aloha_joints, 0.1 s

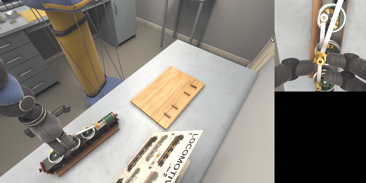R joints 78 93 -97 103 -72 -4 125, 478 -760 118, -1 0 -100, 91 -42 -1, 15, tips 0 -20 159, 15 18 160, -15 17 160. Torso joints 922. Camera 819 -808 633, -27 55 -79, 92 39 -3
[1.357, 1.618, -1.691, 1.797, -1.254, -0.069, 2.177, 0.10, 0.000, -0.020, 0.159, 0.015, 0.018, 0.160, -0.015, 0.017, 0.160, 0.922]

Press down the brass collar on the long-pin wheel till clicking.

[1.363, 1.628, -1.675, 1.807, -1.263, -0.062, 2.176, 0.10, 0.000, -0.020, 0.159, 0.015, 0.018, 0.160, -0.015, 0.017, 0.159, 0.922]
